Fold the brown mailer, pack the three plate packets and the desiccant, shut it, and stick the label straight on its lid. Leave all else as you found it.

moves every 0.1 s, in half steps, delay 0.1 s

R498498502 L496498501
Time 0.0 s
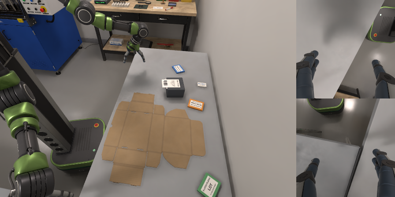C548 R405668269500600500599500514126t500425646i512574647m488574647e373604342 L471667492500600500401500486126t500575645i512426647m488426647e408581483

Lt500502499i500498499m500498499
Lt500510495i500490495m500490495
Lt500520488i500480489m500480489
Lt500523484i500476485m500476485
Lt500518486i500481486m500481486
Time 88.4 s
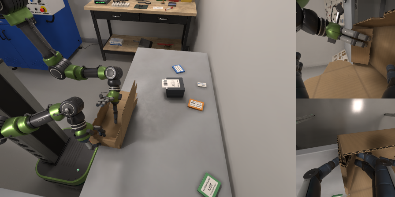C548 R436679336537592510515484598031t500481643i512532646m488527646e335641329 L447659357487519403518597517126t500600629i512399629m488399629e369639430

L498538498
R498510500 L498530498t500504497
R499508510 L497526496t500508494
R500506516 Lt500512491
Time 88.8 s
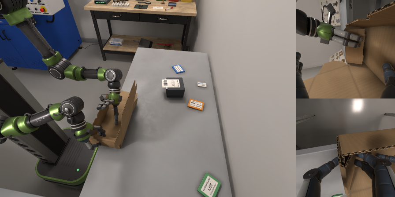C548 R436679336538592509515484598031t500480643i512531646m488526646e335641329 L447663358488523403519596520126t500593634i512399629m488399629e368639430

Rt500522490i500481494m500479493 Lt500515488
R499508508t500523490i500483495m500481494 Lt500517485
R499510504 Lt500519482
R498510502 Lt500520480
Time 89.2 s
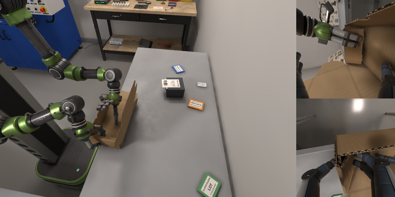C548 R436679337538592508516485598031t500477643i512528646m488523646e336641330 L447663358488525404519595522126t500593635i512399629m488399629e368639430

Lt500521479
R498510500 Lt500522477
R498510498 Lt500522476
Lt500523474
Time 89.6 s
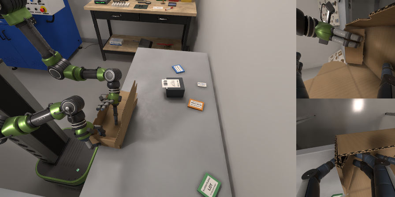C548 R436679337538592508516485598031t500478643i512528646m488523646e336641330 L447663357488524404520596522126t500595634i512399629m488399629e368639430

Rt500525490i500484496m500483495 Lt500522475
Lt500521476
Lt500519478
R498510500502498502500 Lt500518479
R497506496510496501500 Lt500517480
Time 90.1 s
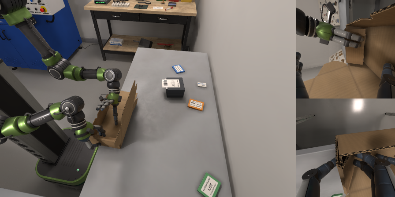C548 R436679336538592509515485598030t500478643i512528646m488524646e336641330 L447662357488524404520596521126t500597633i512399629m488399629e368639430

R497504492518492500500 Lt500516481
R497500490526490497500i500483495m500481494 Lt500515483
R495498493528490496500 Lt500514484
R495496493529490494500t500522490i500481494m500479492 Lt500516481
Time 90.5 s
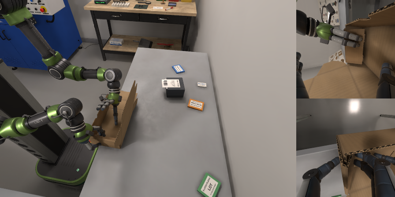C548 R436679336538591517512477597030t500480643i512529647m488525647e334641329 L447663358488524404519596522126t500594635i512399629m488399629e368639430

R495492495529488494500 Lt500516481
R495492495531488494500 Lt500517481
R495490495531488494500 Lt500514484
R495488493531488494500 Lt500514484
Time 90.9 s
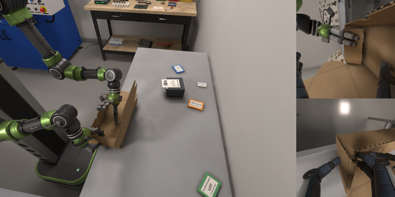C548 R436678335539586533506462592028t500481643i512528646m488524646e331642328 L447663358488525404519596522126t500592636i512399629m488399629e368639430

R495488495527490494500 Lt500517482
Lt500517484
R498488498t500523490i500482495m500479493 Lt500519483
R500494500504498497500 Lt500519482
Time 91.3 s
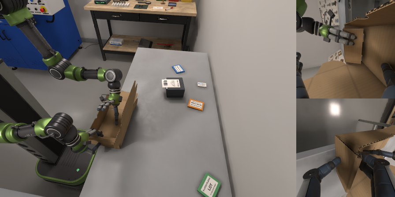C548 R435677335539579547500449586025t500482642i512526646m488522646e329642328 L447663357488524404519596522126t500592634i512399629m488399629e368639430

R502498502498500498500 Lt500523478
R503500504488504502500 L496520497t500522476
R503502506476508505500 Lt500519480
R503504506469510508500 Lt500517481
